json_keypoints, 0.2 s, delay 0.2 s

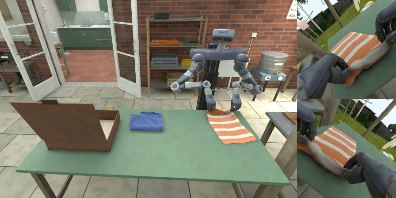R 396 -94 863, 7 10 -99, 99 11 8, 1, tips 17 44 122, 21 61 126, 4 58 125, -13 53 122, -28 54 110. L 396 87 863, 7 -10 -99, -99 13 -8, 0, tips 18 -47 121, 21 -62 126, 4 -58 126, -12 -52 122, -27 -53 109. Base. Camera 1671 -611 1744, -85 -5 -52, -5 100 -2
{"right": {"points": [387.5, -106.9, 982.0, 385.6, -95.5, 862.1, 405.9, -93.2, 863.8], "thumb": [16.6, 43.7, 121.8], "index": [20.6, 60.6, 126.0], "middle": [4.0, 57.8, 125.4], "ring": [-13.1, 53.4, 122.4], "little": [-27.8, 53.9, 109.6]}, "left": {"points": [387.7, 98.8, 982.4, 385.6, 88.4, 862.4, 405.4, 85.8, 864.0], "thumb": [17.8, -46.9, 121.1], "index": [21.1, -61.6, 126.4], "middle": [4.1, -58.4, 125.9], "ring": [-12.1, -52.4, 121.8], "little": [-27.3, -53.3, 109.2]}, "base": [0.0, 0.0, 0.000]}

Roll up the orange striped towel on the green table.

{"right": {"points": [432.6, -106.5, 987.8, 407.2, -95.3, 870.6, 427.0, -93.1, 868.3], "thumb": [18.9, 65.6, 110.7], "index": [20.3, 42.2, 118.8], "middle": [4.2, 49.5, 121.5], "ring": [-12.9, 52.8, 121.9], "little": [-27.7, 54.3, 109.6]}, "left": {"points": [429.2, 98.8, 984.3, 403.0, 88.4, 867.2, 422.7, 85.8, 864.7], "thumb": [19.3, -66.4, 110.3], "index": [20.1, -41.3, 118.6], "middle": [4.4, -48.7, 121.0], "ring": [-12.1, -51.8, 121.8], "little": [-27.2, -53.3, 109.2]}}
